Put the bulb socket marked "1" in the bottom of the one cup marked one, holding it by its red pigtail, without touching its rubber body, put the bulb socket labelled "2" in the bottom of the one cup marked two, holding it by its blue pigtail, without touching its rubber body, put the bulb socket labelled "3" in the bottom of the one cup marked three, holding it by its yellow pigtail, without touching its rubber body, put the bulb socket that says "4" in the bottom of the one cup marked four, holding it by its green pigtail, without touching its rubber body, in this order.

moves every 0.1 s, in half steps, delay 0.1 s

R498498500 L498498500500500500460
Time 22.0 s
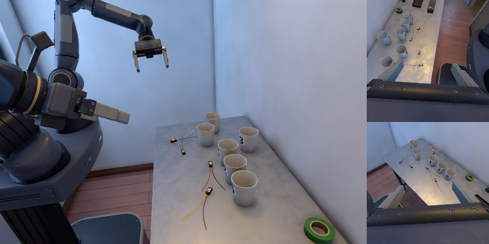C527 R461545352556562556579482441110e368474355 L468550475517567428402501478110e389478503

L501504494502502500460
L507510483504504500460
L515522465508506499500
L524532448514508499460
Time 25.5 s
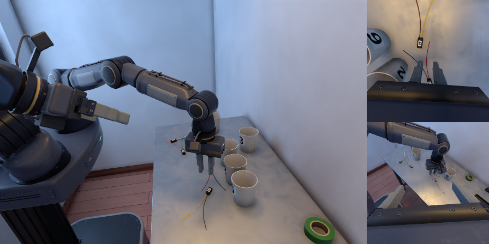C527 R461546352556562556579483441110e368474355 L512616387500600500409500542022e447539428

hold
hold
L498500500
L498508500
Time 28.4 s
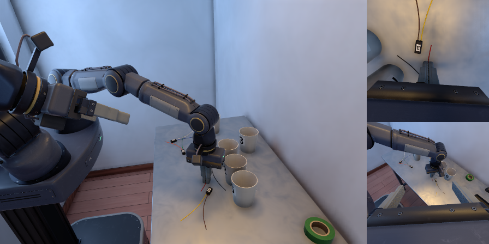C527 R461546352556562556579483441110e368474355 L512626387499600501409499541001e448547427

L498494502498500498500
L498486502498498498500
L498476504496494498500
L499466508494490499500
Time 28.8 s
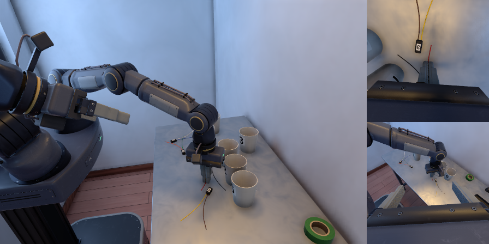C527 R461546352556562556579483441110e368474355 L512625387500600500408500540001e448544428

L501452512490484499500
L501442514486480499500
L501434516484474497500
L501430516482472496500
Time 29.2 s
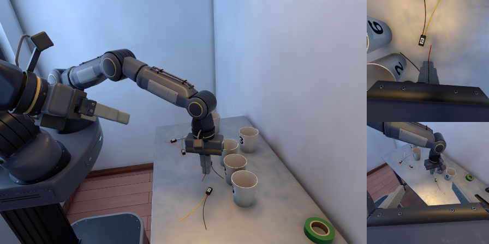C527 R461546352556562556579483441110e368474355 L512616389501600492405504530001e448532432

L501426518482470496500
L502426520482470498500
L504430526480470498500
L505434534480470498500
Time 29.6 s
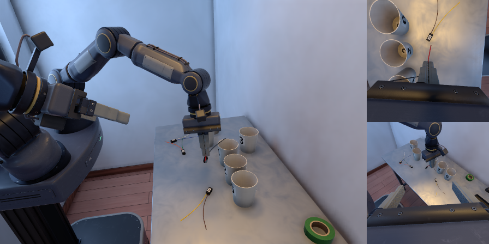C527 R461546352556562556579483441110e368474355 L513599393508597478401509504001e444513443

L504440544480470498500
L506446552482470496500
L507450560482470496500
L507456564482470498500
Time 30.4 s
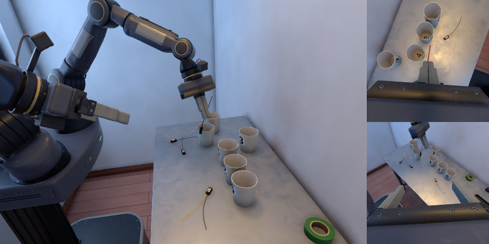C527 R461546352556562556579483441110e368474355 L516580415526588459409509460000e435495464

L508490572482472498500
L508494574482472496500
L507498564484476497500
L506498550488482497500
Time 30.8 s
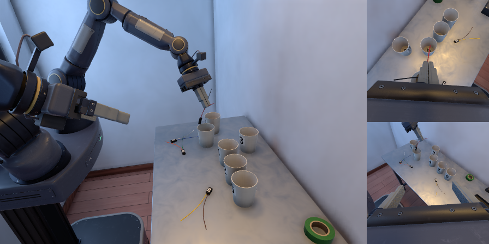C527 R461546352556562556579483441110e368474355 L519578431538581455420504440000e432491477

L503498536492486499500
L502498524494490499500
L499500512
hold
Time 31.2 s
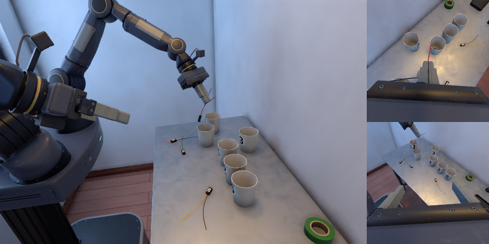C527 R461546352556562556579482441110e368474355 L520578439544577454427500432000e430491483

hold
hold
hold
hold
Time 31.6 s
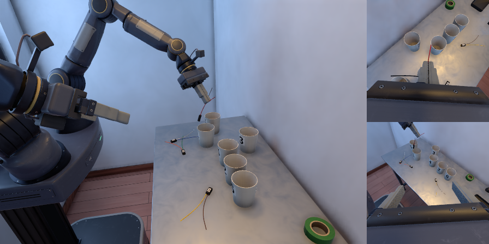C527 R461546352556562556579482441110e368474355 L520578439544577454427500431000e430491484

L498498498
hold
hold
hold
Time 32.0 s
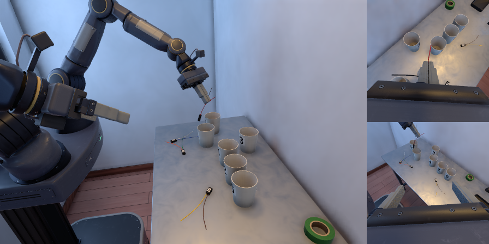C527 R461546352556562556579482441110e368474355 L520578439544577454427500431000e430491483

hold
hold
hold
hold
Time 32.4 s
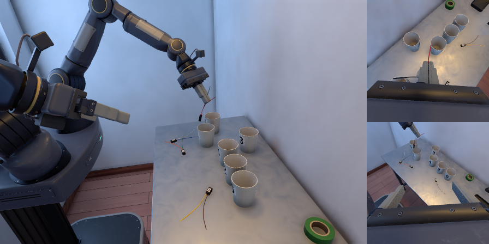C527 R461546352556562556579482441110e368474355 L520578439544577454427500431000e430491483

hold
hold
hold
hold
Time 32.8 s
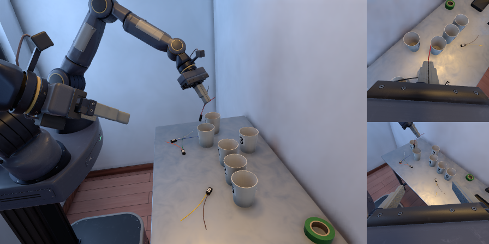C527 R461546352556562556579482441110e368474355 L520578439544577454427500431000e430491483

hold
hold
L502504498496500496500
L505514494491500493500
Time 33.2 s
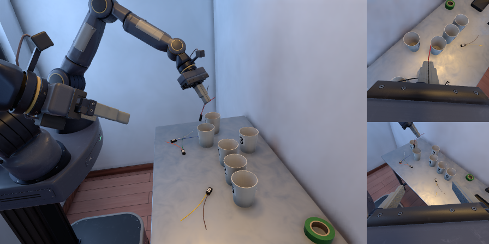C527 R461546352556562556579482441110e368474355 L520578439544577454427500431000e430491483

L505532494485500487500
L505544494481500484500
L500556500483500483500
L496562502487500487500
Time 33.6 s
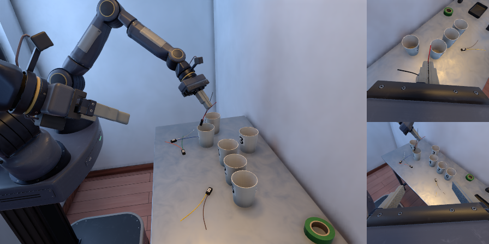C527 R461546352556562556579483441110e368474355 L522584437550568447427500431000e434498494

L494560502
L496556502
L496548500498500498500
L496540502
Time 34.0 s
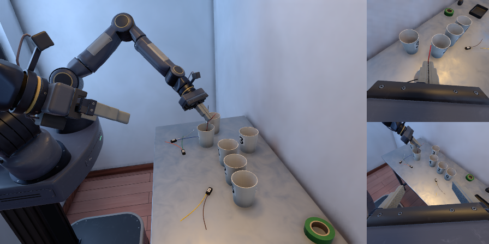C527 R461545352556562556579482441110e368474355 L521597438554562443427500431001e440512507

L496526502
L498514500
L498506498
L498502500
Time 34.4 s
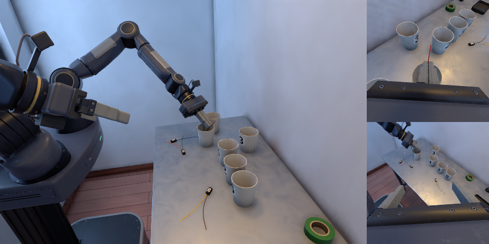C527 R461545352556562556579482441110e368474355 L521604438554561443427500431001e442519511

hold
hold
hold
L498498500500500500521
hold
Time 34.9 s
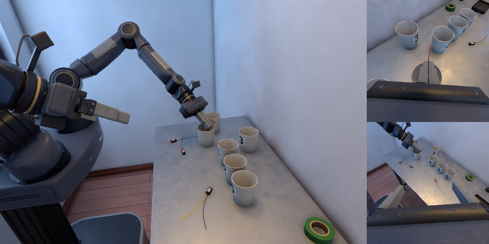C527 R461546352556562556579482441110e368474355 L521604438554561443427500431001e442520511

hold
hold
hold
hold
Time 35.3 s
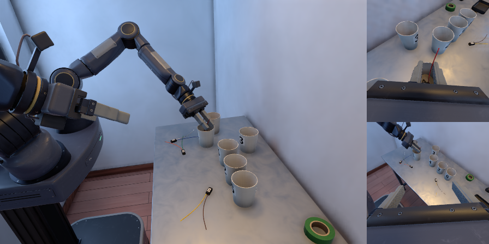C527 R461546352556562556579482441110e368474355 L521604438554561443427500431021e442519511

hold
hold
L494482504
L493466507
L491460507
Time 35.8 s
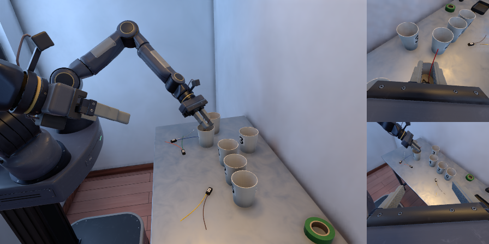C527 R461546352556562556579482441110e368474355 L521602439554561443427500431021e441518511

L491464507
L495476506
L496492502
L498498500
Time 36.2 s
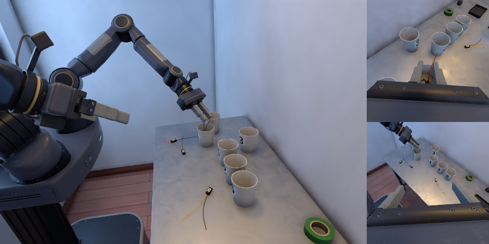C527 R461545352556562556579482441110e368474355 L519596440554561443427500431021e438512510

hold
L498498500502500500508
L490494499502498504500
L482488498505494510500
L470480497509490515500
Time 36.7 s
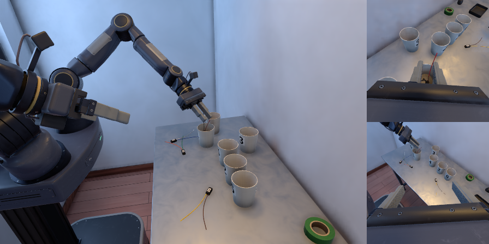C527 R461546352556562556579482441110e368474355 L519596440554562443428500431028e438510508

L458474498514488521500
L452478508516484525500
L453484518518482527500
L458500532518482529500e468454402
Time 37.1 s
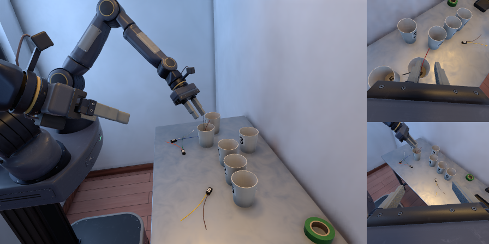C527 R461546352556562556579482441110e368474355 L511591440548574454434496425029e431494490

L463518543519482531500e483478421
L468532551521482530500
L472538550520482528500
L482544546518482529500
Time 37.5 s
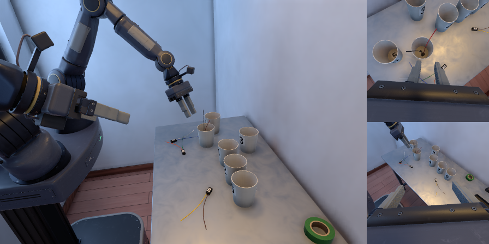C527 R461546352556562556579483441110e368474355 L503594448536588470446493416029e427487472

L491552539518482529500
L498558530521482530500
L502558522518482529500
L503552516516484527500
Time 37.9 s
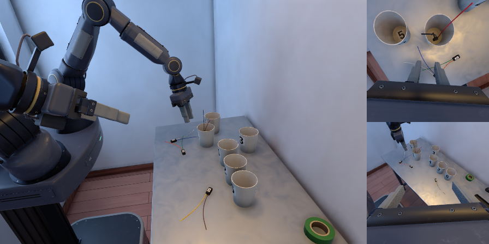C527 R461546352556562556579482441110e368474355 L501607456516598489461496408029e436497456

L501546512516486523500
L499532506511490517500
L498518502507492509500
hold
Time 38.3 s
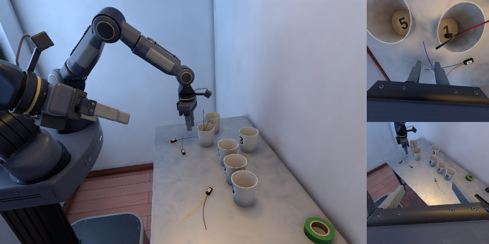C527 R461546352556562556579482441110e368474355 L502615458502600499470499405029e441506449

L498502502500500502500
hold
L498500500500500500500
hold
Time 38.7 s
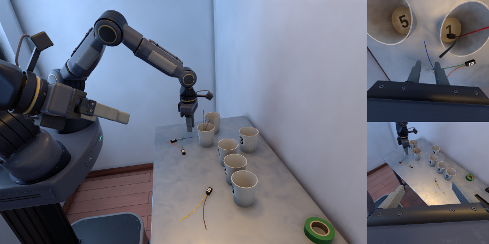C527 R461546352556562556579482441110e368474355 L502616458500600500471500404029e443508449

hold
L498506500
L498518500
L500530498
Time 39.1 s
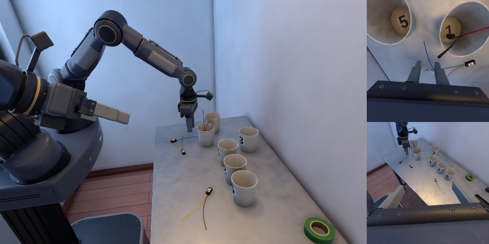C527 R461546352556562556579482441110e368474355 L502617458500600500472500404029e443508448

L500534498500502500500
L498530500
L496524500
L498516500
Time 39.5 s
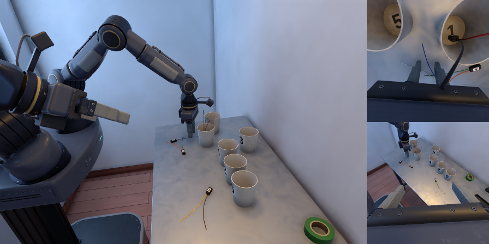C527 R461546352556562556579483441110e368474355 L502624458500600500471500404029e446513448

L498510502
hold
hold
hold
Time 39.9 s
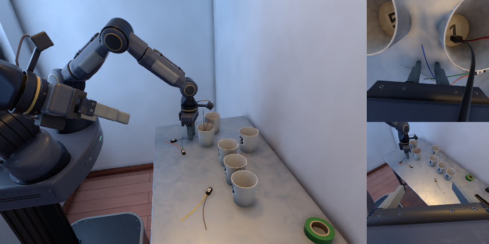C527 R461546352556562556579482441110e368474355 L502627458500600500471500404029e446514448

L498498500500500500470
hold
hold
hold
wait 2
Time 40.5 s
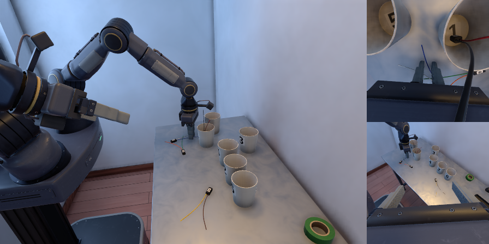C527 R461546352556562556579482441110e368474355 L502627458500600500471500404008e446514448

hold
hold
L498496500
L498490500500500498500
L494478500498500496500
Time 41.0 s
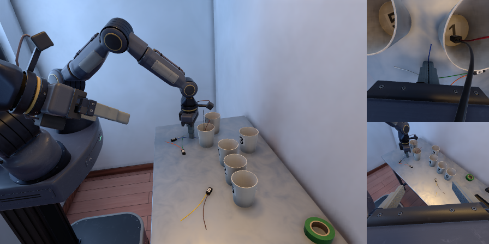C527 R461546352556562556579483441110e368474355 L502626457500600500471500404001e446513448

L490466499498500494500
L488450497497500492500
L483436493497502488500
L481424490495502486500
